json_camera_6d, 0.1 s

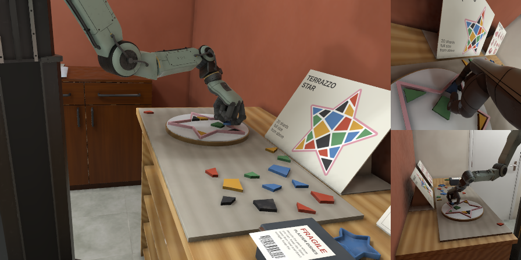R 120 -21 1151, -7 94 34, 77 27 -58, 13, tips 23 33 129, 23 77 131, 8 54 76, -13 51 68. Base. Camera 409, 7 -94 -34
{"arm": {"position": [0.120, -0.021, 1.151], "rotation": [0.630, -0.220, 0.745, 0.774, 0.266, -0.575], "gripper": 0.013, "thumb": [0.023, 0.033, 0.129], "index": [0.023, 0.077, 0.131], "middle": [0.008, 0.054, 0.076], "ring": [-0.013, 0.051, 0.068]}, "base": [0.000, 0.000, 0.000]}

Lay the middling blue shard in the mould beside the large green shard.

{"arm": {"position": [0.117, -0.013, 1.152], "rotation": [0.623, -0.221, 0.750, 0.779, 0.264, -0.569], "gripper": 0.000, "thumb": [0.023, 0.037, 0.128], "index": [0.024, 0.073, 0.129], "middle": [0.008, 0.054, 0.076], "ring": [-0.013, 0.051, 0.068]}, "base": [0.000, 0.000, 0.000]}
